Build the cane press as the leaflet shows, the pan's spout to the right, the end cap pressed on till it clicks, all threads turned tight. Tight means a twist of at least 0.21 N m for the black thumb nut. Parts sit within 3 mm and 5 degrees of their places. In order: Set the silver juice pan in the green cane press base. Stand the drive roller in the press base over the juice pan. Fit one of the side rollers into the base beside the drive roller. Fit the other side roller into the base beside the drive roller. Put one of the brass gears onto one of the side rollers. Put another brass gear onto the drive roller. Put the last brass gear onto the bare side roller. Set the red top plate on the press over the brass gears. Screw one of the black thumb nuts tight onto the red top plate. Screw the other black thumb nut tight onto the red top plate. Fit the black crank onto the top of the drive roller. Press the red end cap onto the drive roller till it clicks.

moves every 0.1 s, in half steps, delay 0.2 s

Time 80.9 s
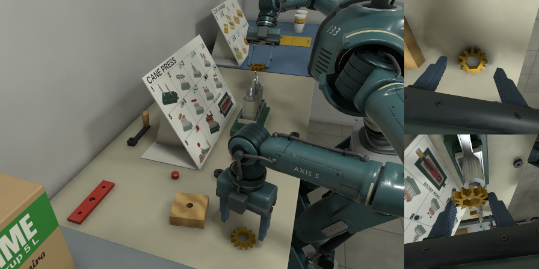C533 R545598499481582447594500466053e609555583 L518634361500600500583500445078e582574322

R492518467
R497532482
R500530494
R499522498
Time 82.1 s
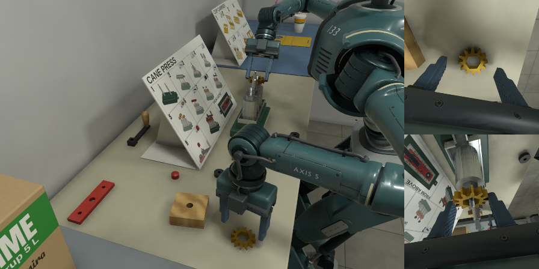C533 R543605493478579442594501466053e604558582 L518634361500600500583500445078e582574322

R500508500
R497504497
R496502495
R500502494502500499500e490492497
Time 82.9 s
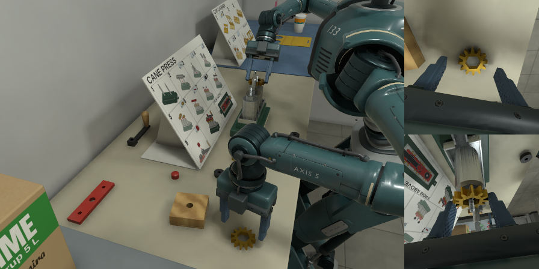C533 R543607492479579443594501466053e603558582 L518634361500600500583500445078e582575322

hold
hold
R500500500 L500516496
R500502500 L502532493
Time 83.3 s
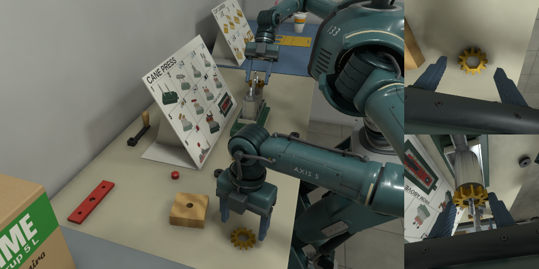C533 R543608492480582446594500466053e601557581 L518634361500600500583500445078e582575322

R500508500 L500536496
R500514500502500499515 L500532500500500500464e496500500
R500510500 L500520500e498506501
hold
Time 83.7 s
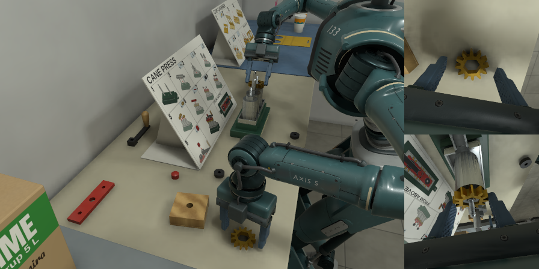C533 R543610492481582446594500466058e600557581 L518641360500600500583500445068e581574322

hold
hold
hold
R500494500 L500496500
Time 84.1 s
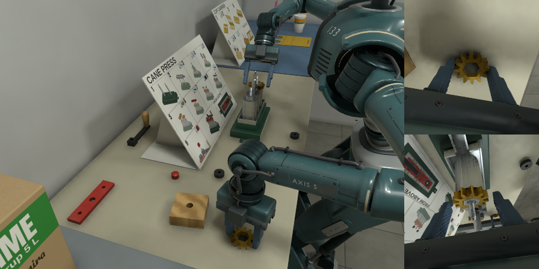C533 R543610492481582446594500466068e600558581 L518642360500600500583500445053e581575322

R501466502 L500480500
R504438509502496499500 L500464506
R511442545512480498500 L500458534
R519458585523462498500 L499458565
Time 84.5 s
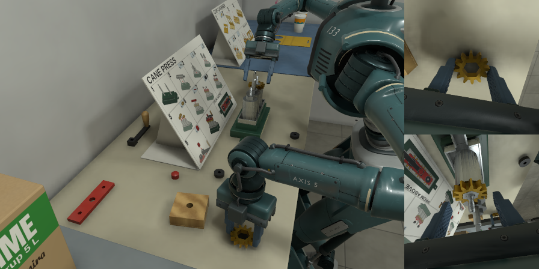C533 R544601494482583447595501469068e601555581 L518636362500600500583500445053e582574322

R524470607527452498500e536486505 L499458588
R526474612529450497500 L501460598
R525474617532450499500 L502462602
R522474620533448502500 L501462604
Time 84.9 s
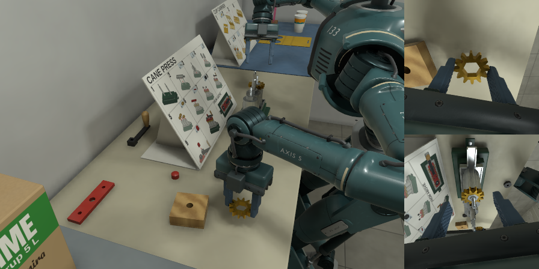C533 R549594517499592462600503503068e609553582 L518628381499600499583500445053e568571323

R520472619532448505500 L501462603
R519470617531450508500 L502462602
R518468615530450510500e537494501 L504460601e394442564
R519470611530452510500 L507460602500502500500
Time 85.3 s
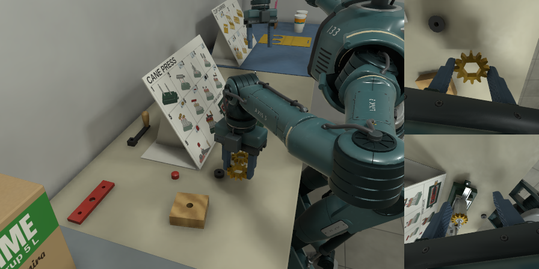C533 R552589539504598481593503536068e615552583 L518621401499600500583500445053e544562331

R513474591525460510500 L508458600
R509482567517472506500 L513458600
R504490539510484503500 L516456599
L520456597e445446598
